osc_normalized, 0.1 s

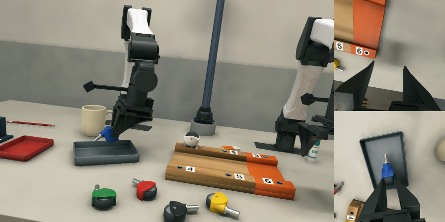R 363 -231 71, 5 -14 -99, -83 -56 4, 23. L 398 292 109, 3 -1 -100, -11 99 -1, 75. Camera 1035 46 307, -96 -18 -22, -21 97 9

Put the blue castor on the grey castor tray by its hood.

[0.005, 0.002, -0.004, 0.003, -0.008, 0.001, 0.45, 0.000, 0.000, 0.000, 0.000, 0.000, 0.000, -1.00]
